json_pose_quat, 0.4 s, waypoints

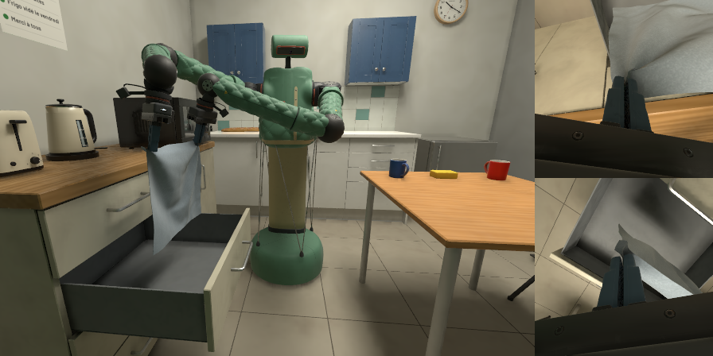R 979 -365 985, 12 -16 -98, -69 -73 3, 2. L 701 -340 983, -4 -30 -95, 91 -40 9, 3. Camera 1649 34 1066, -97 -10 -24, -10 99 0
{"right": {"position": [0.979, -0.365, 0.985], "rotation": [0.051, 0.925, -0.367, 0.084], "gripper": 0.002}, "left": {"position": [0.701, -0.340, 0.983], "rotation": [0.119, 0.831, 0.535, -0.098], "gripper": 0.003}}

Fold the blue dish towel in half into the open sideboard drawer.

{"right": {"position": [0.988, -0.407, 0.946], "rotation": [0.053, 0.932, -0.345, 0.099], "gripper": 0.005}, "left": {"position": [0.707, -0.397, 0.943], "rotation": [0.131, 0.817, 0.553, -0.100], "gripper": 0.005}}
